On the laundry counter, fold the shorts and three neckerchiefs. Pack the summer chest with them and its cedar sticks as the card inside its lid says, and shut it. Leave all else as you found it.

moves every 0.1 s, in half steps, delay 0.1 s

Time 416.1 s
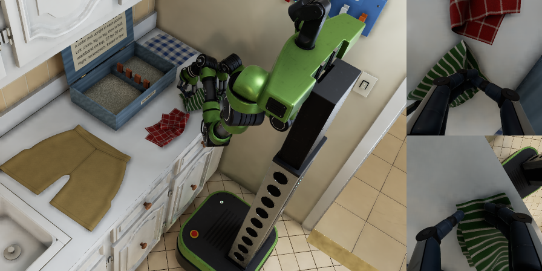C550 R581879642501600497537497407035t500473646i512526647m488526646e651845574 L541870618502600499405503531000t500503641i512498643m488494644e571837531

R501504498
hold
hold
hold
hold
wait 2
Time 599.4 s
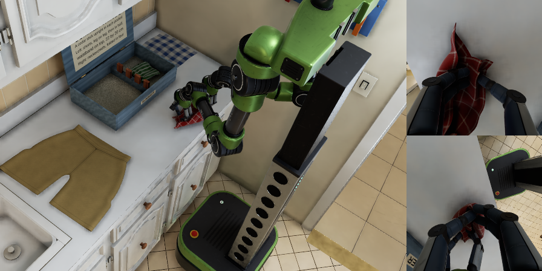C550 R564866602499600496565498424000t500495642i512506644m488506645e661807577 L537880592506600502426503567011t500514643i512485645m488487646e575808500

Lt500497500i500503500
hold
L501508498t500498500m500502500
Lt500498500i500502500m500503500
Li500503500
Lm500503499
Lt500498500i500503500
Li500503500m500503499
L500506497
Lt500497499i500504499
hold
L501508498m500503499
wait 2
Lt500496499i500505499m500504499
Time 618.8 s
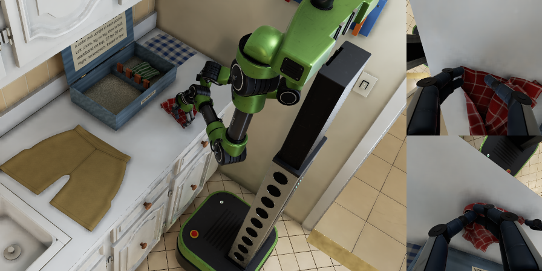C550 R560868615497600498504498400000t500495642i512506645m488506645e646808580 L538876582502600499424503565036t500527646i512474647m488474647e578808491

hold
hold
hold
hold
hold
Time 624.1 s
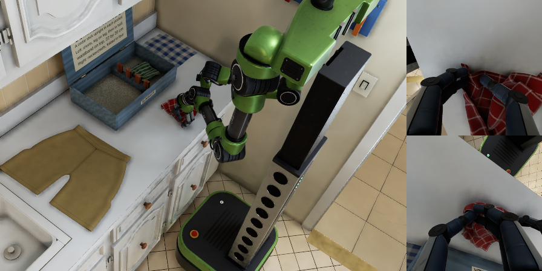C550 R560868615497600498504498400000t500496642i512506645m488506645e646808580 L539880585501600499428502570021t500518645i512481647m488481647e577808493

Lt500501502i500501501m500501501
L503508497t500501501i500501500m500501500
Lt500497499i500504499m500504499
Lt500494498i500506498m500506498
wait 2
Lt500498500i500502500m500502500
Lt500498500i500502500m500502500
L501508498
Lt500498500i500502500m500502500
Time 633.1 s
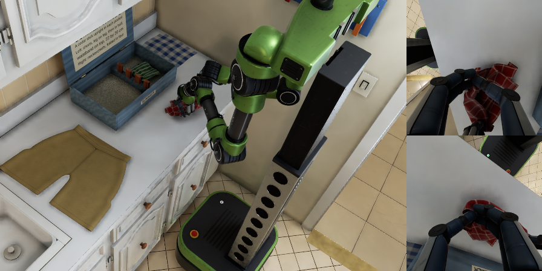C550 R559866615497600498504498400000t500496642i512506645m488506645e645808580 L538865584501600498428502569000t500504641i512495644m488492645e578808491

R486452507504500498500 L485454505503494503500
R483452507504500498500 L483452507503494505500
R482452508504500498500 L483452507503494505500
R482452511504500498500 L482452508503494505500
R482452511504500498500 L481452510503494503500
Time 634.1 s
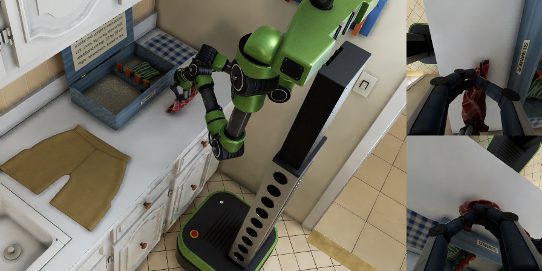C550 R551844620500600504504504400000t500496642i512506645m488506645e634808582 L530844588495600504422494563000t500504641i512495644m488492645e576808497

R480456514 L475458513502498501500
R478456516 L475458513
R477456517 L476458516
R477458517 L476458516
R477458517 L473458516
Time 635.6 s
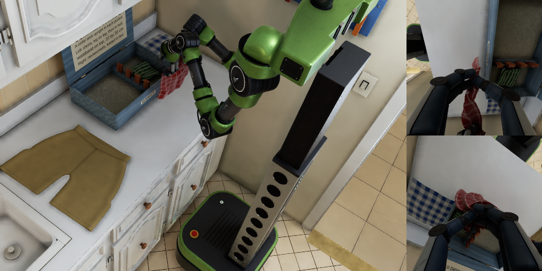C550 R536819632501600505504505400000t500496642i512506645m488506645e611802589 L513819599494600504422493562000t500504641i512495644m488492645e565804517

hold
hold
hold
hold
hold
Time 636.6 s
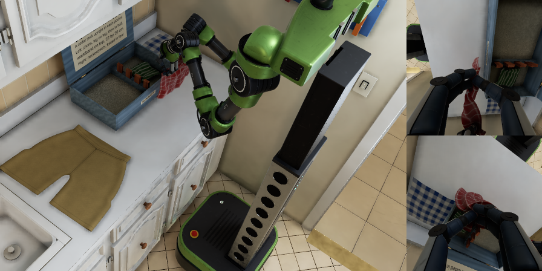C550 R536819632500600506504506400000t500496642i512506645m488506645e611802589 L513819599494600504422493562000t500504641i512495644m488492645e565804517

hold
hold
hold
hold
hold
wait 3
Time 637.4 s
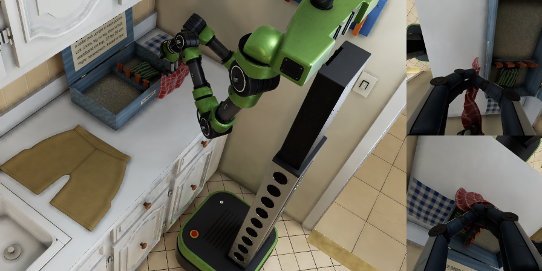C550 R536819632500600506504506400000t500496642i512506645m488506645e611802589 L513819599494600504422493562000t500504641i512495644m488492645e565804517

hold
hold
hold
hold
hold
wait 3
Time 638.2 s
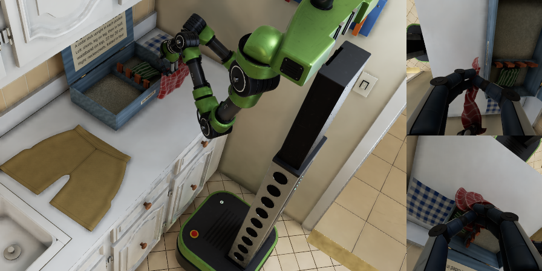C550 R536819632500600506504506400000t500496641i512506645m488506645e611802589 L513819599494600504422493562000t500504641i512495644m488492645e565804517

hold
hold
hold
hold
hold
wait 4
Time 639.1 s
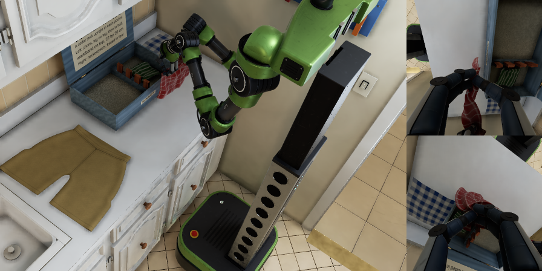C550 R536819632500600506504506400000t500496641i512506645m488506645e611802589 L513819599494600504422493562000t500504641i512495644m488492645e565804517

hold
hold
hold
hold
hold
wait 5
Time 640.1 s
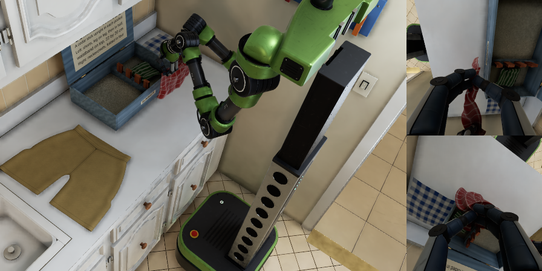C550 R536819632500600506504506400000t500496641i512506645m488506645e611802589 L513819599494600504422493562000t500504641i512495644m488492645e565804517

hold
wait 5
Rt500514493
hold
R504500501
R507500504
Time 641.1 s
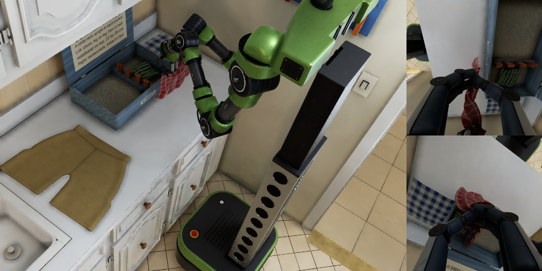C550 R536819632500600506504506400000t500496642i512507645m488506645e611802589 L513819599494600504422493562000t500504641i512495644m488492645e565804517

R509500508m500486493
R511502509
R511502509
R511502509
R511500509
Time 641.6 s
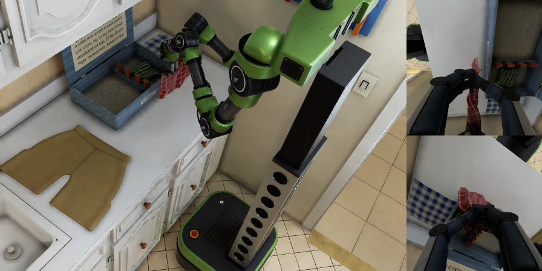C550 R538819634500600506504506400000t500496642i512507645m488506645e612803590 L513819599494600504422493562000t500504641i512495644m488492645e565804517

R511500509
R509500511
R511502512i500486493
R503500497
R498500493
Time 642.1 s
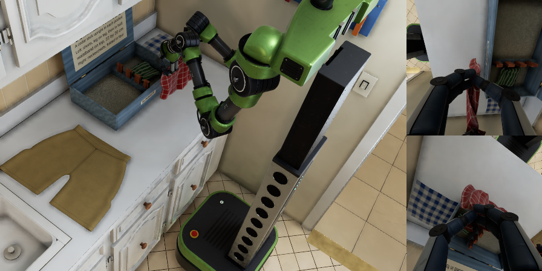C550 R539819636500600505504505400000t500496642i512507645m488507645e613803590 L513819599494600504422493562000t500504641i512495644m488492645e565804517

R498500493
hold
hold
hold
hold
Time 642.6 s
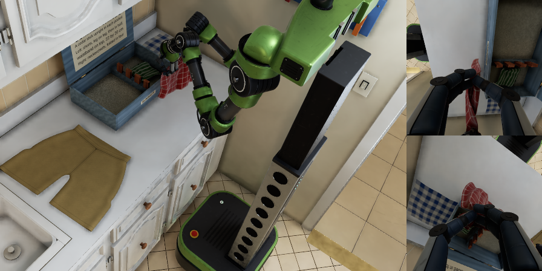C550 R539819635500600506504505400000t500496642i512507645m488507645e613803590 L513819599494600504422493562000t500504641i512495644m488492645e565804517

hold
hold
hold
hold
hold
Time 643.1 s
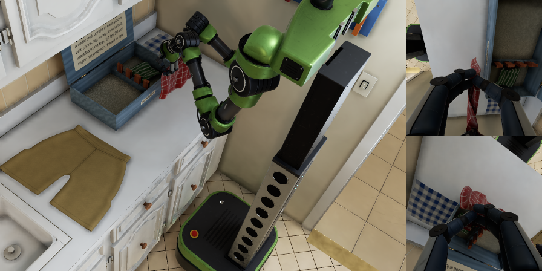C550 R539819635500600506504505400000t500496642i512507645m488507645e613803590 L513819599494600504422493562000t500504641i512495644m488492645e565804517

hold
hold
hold
hold
hold
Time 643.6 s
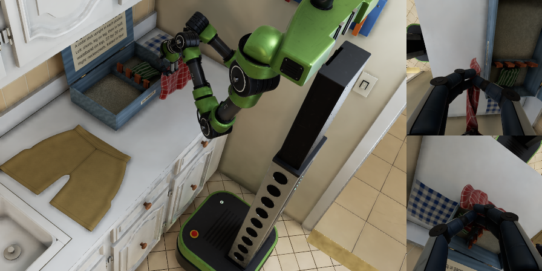C550 R539819635500600506504505400000t500496642i512507645m488507645e613803590 L513819599494600504422493562000t500504641i512495644m488492645e565804517

hold
hold
hold
hold
hold
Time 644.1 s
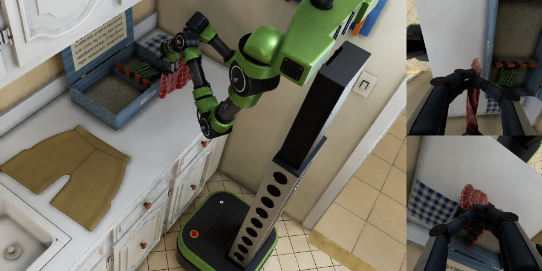C550 R539819635500600506504505400000t500496642i512507645m488507645e613803590 L513819599494600504422493562000t500504641i512495644m488492645e565804517

hold
hold
hold
hold
hold
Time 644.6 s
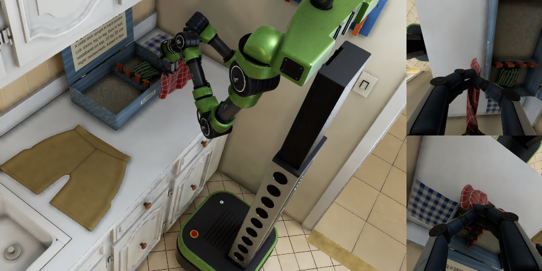C550 R539819635500600506504505400000t500496642i512507645m488507645e613803590 L513819599494600504422493562000t500504641i512495644m488492645e565804517

hold
hold
hold
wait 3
Ri500485493
hold
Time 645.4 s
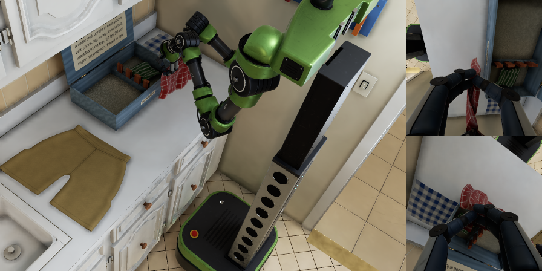C550 R539819635500600506504505400000t500496642i512507645m488507645e613803590 L513819599494600504422493562000t500504641i512495644m488492645e565804517

hold
hold
hold
hold
hold
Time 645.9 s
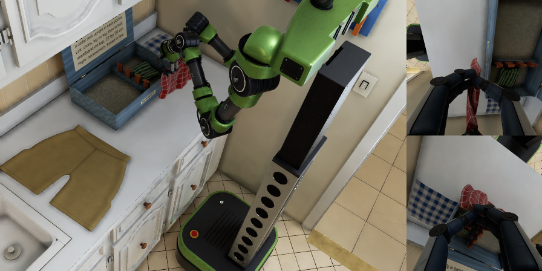C550 R539819635500600506504505400000t500496642i512507645m488507645e613803590 L513819599494600504422493562000t500504641i512495644m488492645e565804517

hold
hold
hold
hold
hold
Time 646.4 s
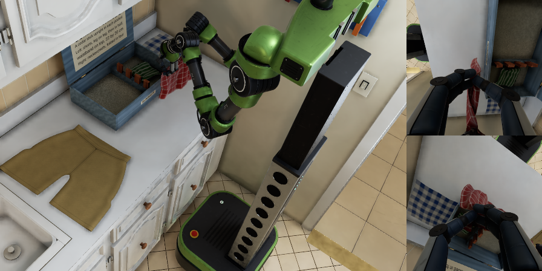C550 R539819635500600506504505400000t500496642i512507645m488507645e613803590 L513819599494600504422493562000t500504641i512495644m488492645e565804517

hold
hold
hold
hold
hold
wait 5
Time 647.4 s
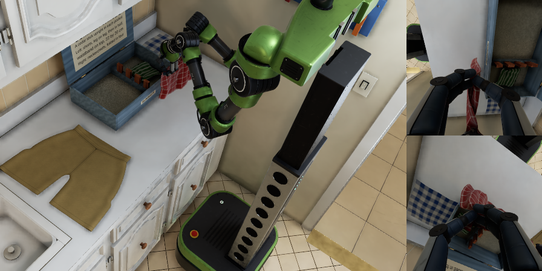C550 R539819635500600506504505400000t500496642i512507645m488507645e613803590 L513819599494600504422493562000t500504641i512495644m488492645e565804517

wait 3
R495504503 L496506505
R488508508 L488510508500498500500
R476510516 L477516514500496500500
R469512520499500502500 L470520519500494500500
R470512519 L472522520
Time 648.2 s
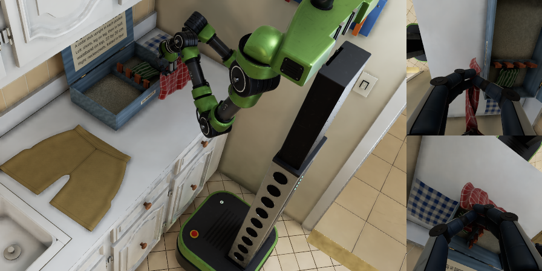C550 R536820637501600505504505400000t500496642i512507645m488507645e610802592 L510821601494600504421493561000t500504641i512495644m488492645e563803519

R477512514 L478518516
R490512505 L490516505502498501500
R503516497 L503516497
R514524491502500501500 L512524489
R516530488 L519530487
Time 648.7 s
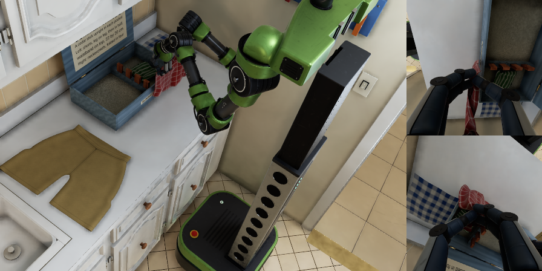C550 R532823639500600505504505400000t500496642i512507645m488507645e609801592 L507825603494600504420493559000t500504641i512495644m488492645e563803519

R520534486 L522534484
R522534484 L522534484
R523534483 L523534483
R523532483 L524532481
R524530481 L526530480
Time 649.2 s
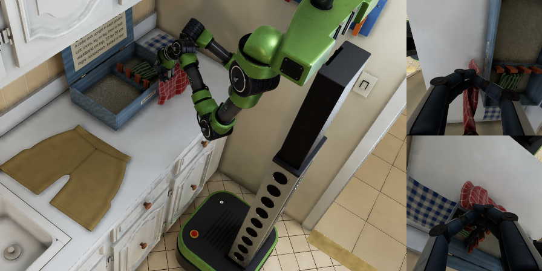C550 R536830636500600505504505400000t500496642i512507645m488507645e615804589 L511832600494600504420493559000t500504641i512495644m488492645e567805514

R526528480 L526528480
R528528480 L526528480
R528528480 L528528480
R528526480 L528528480
R528526480 L528526480
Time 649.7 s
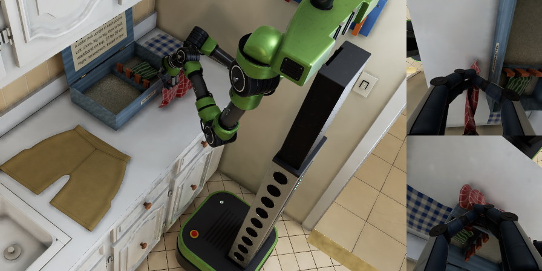C550 R542836632500600505504505400000t500496642i512507645m488507645e623806587 L516838596494600504419493559000t500504641i512495644m488492645e570807507

R528526480 L530528478
R528528480 L530528478
R528528480 L528528477
R528528480 L526526480
R528528480 L526528480
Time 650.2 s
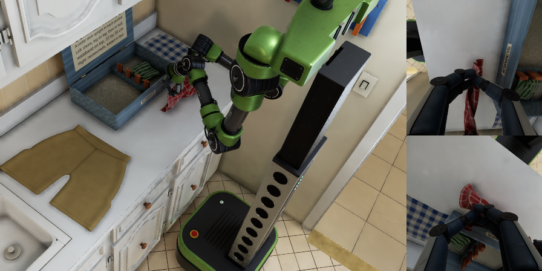C550 R548842628499600505504505400000t500496641i512507645m488507645e630808584 L523844592494600504420492559000t500504641i512495644m488492645e574808501

R527528481 L526530480
R527530481 L528530480
R526530480 L527530481
R526530480 L526530480
R526530480 L524530481
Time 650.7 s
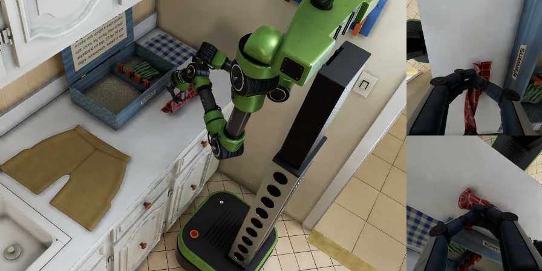C550 R553848624500600505504505400000t500496641i512507645m488507645e637808582 L528850588494600504420492559000t500504641i512495644m488492645e577808495

R527530481 L526530480
R526530483 L527530481
R526530483 L526532480
R524530481 L524530481
R522526484 L520526486
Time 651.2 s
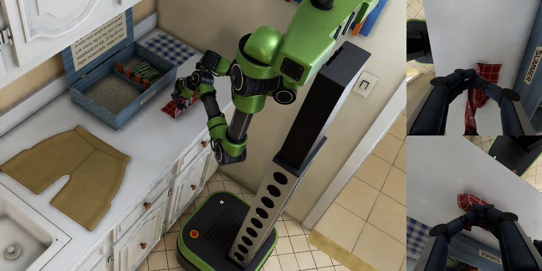C550 R559854620500600505504505400000t500496641i512507645m488507645e644808580 L533857584494600504420492559000t500504641i512495644m488492645e579808489

R516520488 L516520488
R509512492 L509512492
R505508497
hold
hold
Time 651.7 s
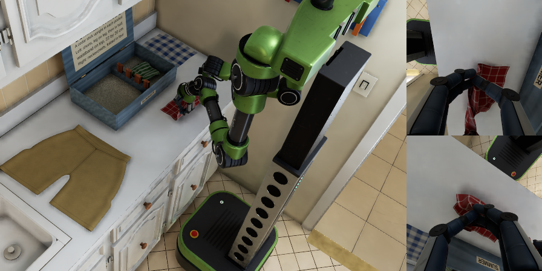C550 R561857618500600505504505400000t500496641i512507645m488507645e646808580 L536860582494600504420493559000t500504641i512495644m488492645e579808487

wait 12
R501502498 L501502498
R504504495 L504506495498500499500
R509508492497500500500 L508510494
R518514486497498500500 L512514492497498497500
R523518483496496499500 L515518489498498496500
R526522480496496499500 L518520486498498496500
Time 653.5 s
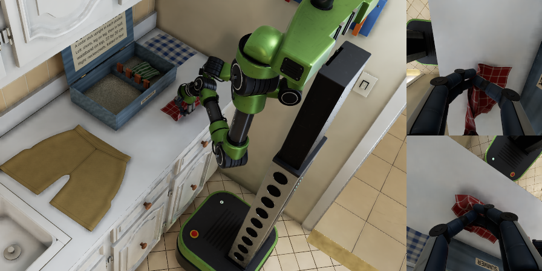C550 R563859616500600504504504400000t500496642i512507645m488507645e649808579 L537861581495600503419494558000t500504641i512495644m488492645e579808486

R526522480496496499500 L519522485497498495500
R524522481496496502500 L520522486
R526522480496496502500 L519522487497498495500
R526524480494496500500 L518522486
R527524481496496499500 L518520486497498495500
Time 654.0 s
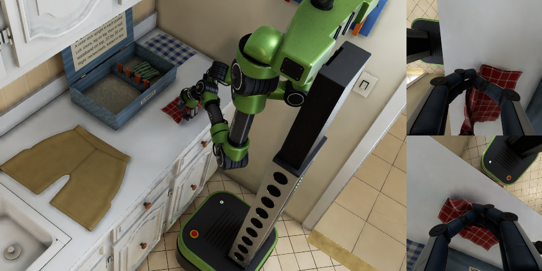C550 R568863612499600501507501400000t500496642i512507645m488507645e655808578 L541866578499600501418498557000t500504641i512495644m488492645e580808484

R526522483496496499500 L518520486495498496500
R526522480496496499500 L518520486495498496500
R526522480 L519522485
R526524480497498500500 L520522486
R527524481 L520522486
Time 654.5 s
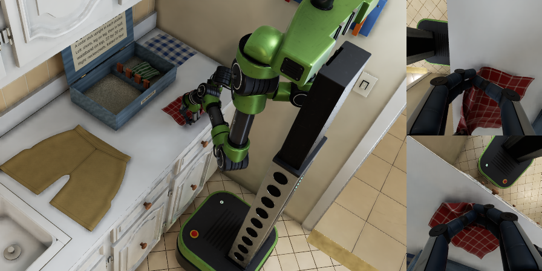C550 R574868608500600498510498401000t500496642i512506645m488507645e661807577 L545870575501600499417502556000t500504641i512495644m488492645e580808482

R526522480 L519520487
R524522481 L518520486
R524524481 L518522486
R524524481 L519522485
R526524480 L520522486
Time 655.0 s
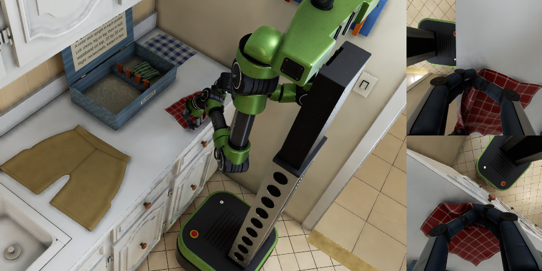C550 R579873604500600497510497401000t500496642i512506645m488507645e666805578 L549874572501600499417502556000t500504641i512495644m488492645e580808479

R527522481 L520520486
R524522481 L519520487
R522520484 L516518488
R516516488 L512514489
R509510492t500508496i500491496m500491496 L508508494t500492497i500506498m500509496
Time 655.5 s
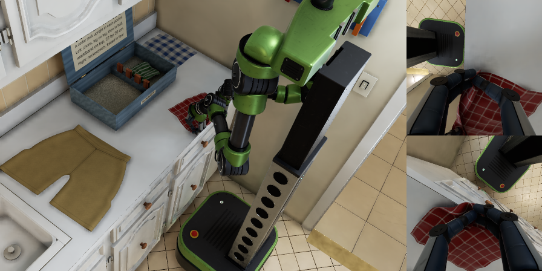C550 R585877600500600497510497401000t500496642i512506645m488507645e671804579 L553878569501600499417502556000t500504641i512495644m488492645e580807476

R507504495t500497501i500500499m500500499 L505504497t500504502i500497501m500499500
R505502497t500486504i500510501m500510501 L505502497t500514504i500488503m500491502
R507502495t500488504i500508501m500508501 L505502497t500513504i500490502m500493501
R508502494t500483503i500515501m500514501 L507502495t500517503i500485502m500487501
R509502492t500494501i500506501m500505501 L508502494t500506501i500494501m500495500
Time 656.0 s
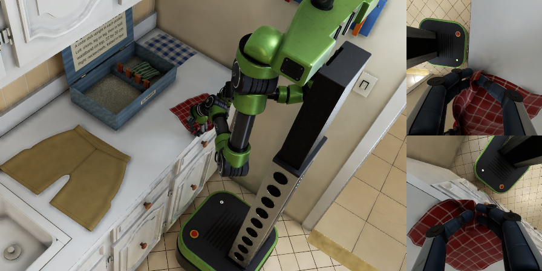C550 R586878599500600497510497401011t500485645i512514646m488514646e672804579 L555879568501600499417502556013t500516645i512486646m488485646e580807475

R509498492t500491500i500509500m500509500 L509498492t500508500i500491500m500491500
R508494494t500497500i500504500m500504500 L509494492t500503500i500496500m500496500
R507480495t500493500i500507500m500508500 L508482494t500506500i500493500m500493500
R507468495t500497500i500504500m500504500 L505470494t500503500i500496500m500496500
R503466500500496500500t500495500i500505500m500505500 L501464496t500505500i500495500m500495500
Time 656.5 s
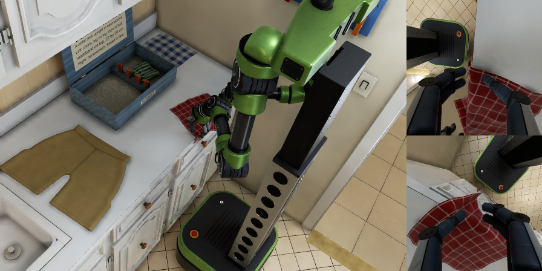C550 R588876598500600497510497401032t500475646i512524647m488524646e675803580 L556877567501600499417502556033t500526646i512475647m488476647e580807473

R500468506500492500500m500504500 L494468495
R495468514500486500500t500495500i500505500m500505500 L484466497t500505500i500495500m500495500
R492462522500480500500 L479460497
R488460526500476500500t500495500i500505500m500505500 L474460499t500505500i500495500m500495500
R485460532502476501500 L472462502
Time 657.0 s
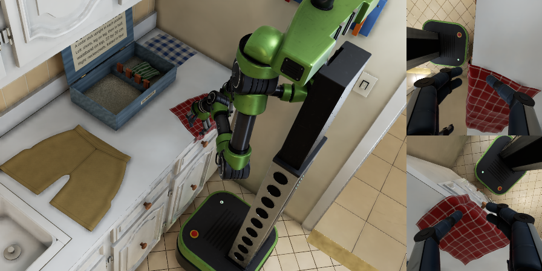C550 R587867600500600497520497402044t500469646i512530647m488530647e676802577 L554868566501600499417502556045t500531646i512470647m488469647e581806472

R481464534502478501500t500496500i500504500m500504500 L469466505t500503500i500497500m500497500
R480468535500480500500t500497500i500503500m500503500 L468468506t500503500i500497500m500497500
R476472540500480500500 L464470508
R473474543500480500500t500497500i500503500m500503500 L461472511500500500500t500503500i500497500m500497500
R469474545502480501500t500498500m500502500 L457474516
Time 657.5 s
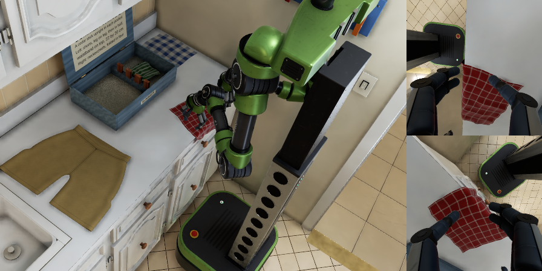C550 R583860608501600497536497407052t500464646i512534646m488534646e672804573 L547860568502600499417502556053t500536646i512465647m488465647e582807476

R465476546502480501500t500497500i500503500m500503500 L456476517t500502500i500497500m500497500
R464478551503480500500m500502500 L453480520i500498500m500498500
R462482552501482498500m500502500 L452484522t500502500i500498500m500498500
R465486546500484500500i500501500 L457488521
R471492536500488500500 L467492516
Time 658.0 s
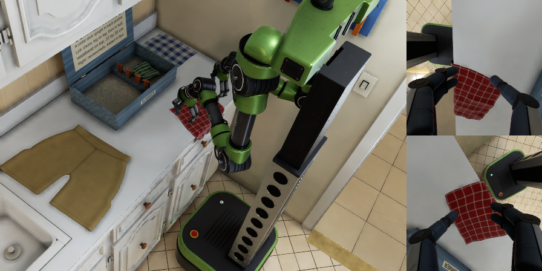C550 R575854619501600497549497413058t500461646i512537646m488537646e661806573 L537855572502600499417502556059t500538646i512463647m488463647e581808484

R484496521 L481496510
hold
hold
hold
R500510500 L504506511500502500500
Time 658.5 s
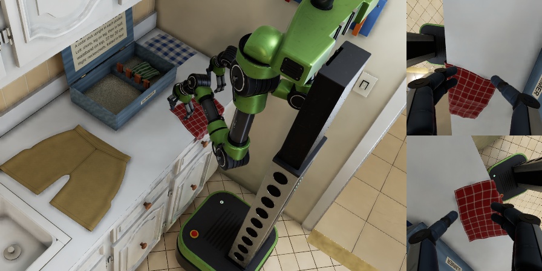C550 R572853623501600498553497415059t500461646i512538646m488538646e658807573 L533854574502600499417502556060t500539646i512462647m488462647e580808486

R500520500500498500500 L506512527500506500500
R500534500 L510522546500512500500
R503544500500498500500 L512532559500516500500
R503550500502498501500 L514538563500518500500
R503552500502496501500 L514544560500520500500
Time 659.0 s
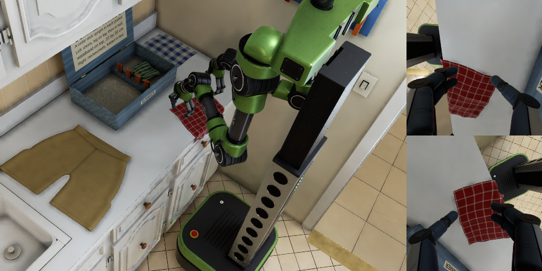C550 R572859623502600498554497416059t500461646i512538646m488538646e659807573 L535858582502600498422502562060t500539646i512462647m488462647e577808492

R502552501 L513546552502520501500
R503552503 L513550546503520500500
R503552503500498500500 L511552539503518500500
R502552501 L511554533501518498500
R502552501 L510558528
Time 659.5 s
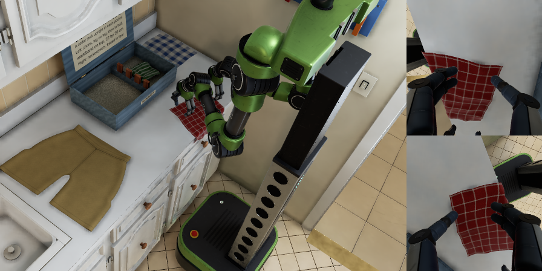C550 R572870623501600498555498417059t500461646i512538646m488538646e659807573 L537869593501600498432502573060t500539646i512462647m488462647e575808500

R503550503 L509560524
R503542503 L507556517502502501500
R502532501 L504544511
R500520500 L503528503
L503514500
